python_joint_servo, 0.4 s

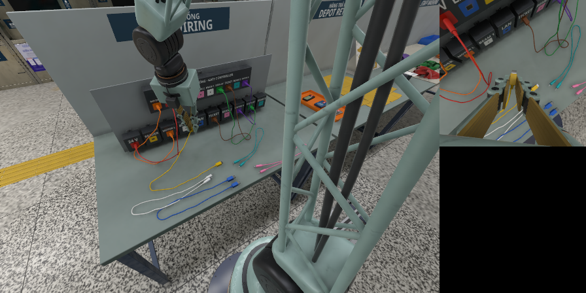R joints -9 9 130 -26 33 71, 587 5 212, 21 -21 -96, -67 -74 1, 14. Torso joints 18. Base. Head -29 44. Camera 52 170 630, 62 -35 -70, -48 -88 0
arm.servo_j([-0.154, 0.162, 2.262, -0.445, 0.584, 1.246])
arm.gripper.move(0.014)
torso.move(0.018)
base.move(0.000, 0.000, 0.000)
head.move(-0.505, 0.776)

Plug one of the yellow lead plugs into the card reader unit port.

arm.servo_j([-0.259, 0.187, 2.106, -0.261, 0.609, 0.732])
arm.gripper.move(0.000)
base.move(0.000, 0.000, 0.001)
